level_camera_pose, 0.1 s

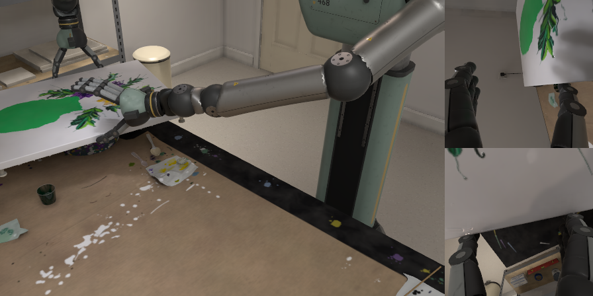R -468 594 1324, 5 99 -16, -93 -1 -37, 126, tips 0 -75 144, 23 74 146, 0 74 147, -23 74 147. L -313 520 928, -97 20 11, 19 98 -9, 126, tips 0 75 145, 23 -74 147, 0 -74 147, -23 -74 147. Camera 1464, 0 56 83, 100 0 0
R383649581505599484407499463126t500500500i500500500m500500500r500500500 L422630482403520511519598491126t500500500i500500500m500500500r500500500

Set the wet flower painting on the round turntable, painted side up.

R383648585505598482408498461126t500499500i500498501 L420629490402516513516599495117t500488504
